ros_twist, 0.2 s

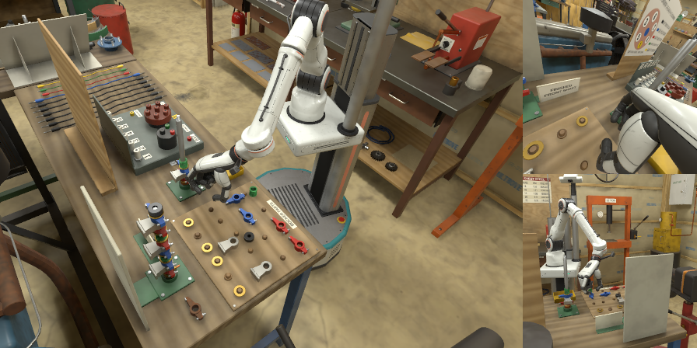R 586 332 76, 17 17 -97, 71 -70 0, 23, tips 24 35 155, 24 98 156, 9 62 105, -14 57 94, -31 56 84. Base. Camera 755 1105 983, -30 -64 -71, -93 35 8

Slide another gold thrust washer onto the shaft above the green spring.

twist: {linear: {x: 0.108, y: 0.067, z: -0.057}, angular: {x: -0.02, y: 0.03, z: 0.04}}
gripper: {position: 0.024}
thumb: {thumb_x: 0.000, thumb_y: 0.000, thumb_z: 0.000}
index: {index_x: 0.000, index_y: 0.000, index_z: 0.000}
middle: {middle_x: 0.000, middle_y: 0.000, middle_z: 0.000}
ring: {ring_x: 0.000, ring_y: 0.000, ring_z: 0.000}
little: {little_x: 0.000, little_y: 0.000, little_z: 0.000}
cmd_vel: {linear: {x: 0.000, y: 0.000}, angular: {z: 0.00}}
